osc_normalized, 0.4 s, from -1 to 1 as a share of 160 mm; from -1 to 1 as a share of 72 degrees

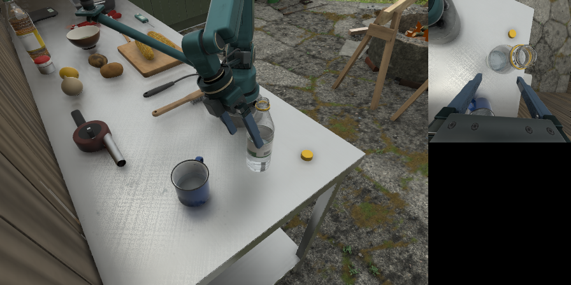R 239 34 134, -3 36 -93, 65 71 26, 80. Camera 670 66 565, -67 -16 -72, -17 98 -7

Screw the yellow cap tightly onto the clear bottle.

[0.102, 0.178, 0.018, -0.092, -0.151, 0.348, -1.00]
